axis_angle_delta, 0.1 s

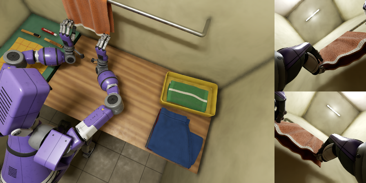R 706 -109 279, 90 -1 43, -43 0 90, 0, tips 15 39 126, 21 50 126, 4 50 127, -13 46 121. L 699 94 292, 90 0 44, 44 0 -90, 21, tips 15 -27 124, 21 -63 126, 4 -63 126, -13 -61 122. Base. Camera 227 -472 987, 32 8 -94, 39 -92 5

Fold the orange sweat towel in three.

right position: 0.0 0.0 0.0; thumb: 0.5 4.3 -2.4; index: -0.2 -2.3 -1.2; middle: 0.1 -1.5 -0.9; ring: 0.0 0.0 0.0
left position: 0.1 0.0 -0.3; gripper: 1.1; thumb: 0.0 -0.5 0.0; index: 0.0 0.6 0.0; middle: 0.0 0.6 0.0; ring: 0.0 0.6 0.0
base: 0.0 0.0 0.0
